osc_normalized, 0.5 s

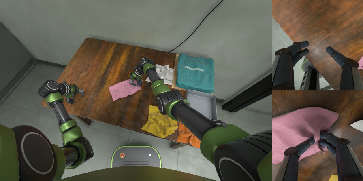R 637 -2 17, 0 -2 -100, 24 -97 2, 7, tips 0 -13 145, 12 11 147, -12 12 147. L 479 403 92, 8 9 -99, 60 -80 -2, 44, tips 0 31 146, 12 -30 147, -12 -30 147. Base. Head 0 60. Camera 100 1 859, 50 0 -87, 0 -100 0

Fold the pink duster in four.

[-0.003, 0.010, -0.002, 0.000, 0.000, 0.000, 1.00, 0.000, 0.035, 0.004, 0.000, -0.046, -0.002, 0.000, -0.042, 0.000, 0.000, 0.000, 0.000, 0.000, 0.000, 0.000, 0.31, 0.000, 0.000, 0.000, 0.000, 0.000, 0.000, 0.000, 0.000, 0.000, 0.000, 0.000, 0.000, 0.000, 0.000]
